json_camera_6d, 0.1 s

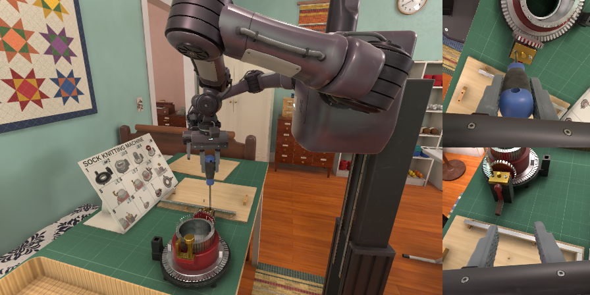R -110 38 953, 4 85 -52, -100 1 -6, 44. L -37 68 729, -1 95 33, -99 3 -11, 33. Base. Camera 560, 0 -95 -32
{"right": {"position": [-0.110, 0.038, 0.953], "rotation": [0.042, -0.524, -0.851, -0.998, 0.012, -0.057], "gripper": 0.044}, "left": {"position": [-0.037, 0.068, 0.729], "rotation": [0.116, 0.324, -0.939, -0.993, 0.029, -0.113], "gripper": 0.033}, "base": [0.000, 0.000, 0.000]}

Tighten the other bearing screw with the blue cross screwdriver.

{"right": {"position": [-0.110, 0.038, 0.953], "rotation": [0.042, -0.524, -0.851, -0.998, 0.012, -0.057], "gripper": 0.044}, "left": {"position": [-0.036, 0.071, 0.730], "rotation": [0.583, 0.276, -0.764, -0.812, 0.177, -0.555], "gripper": 0.000}, "base": [0.000, 0.000, 0.000]}
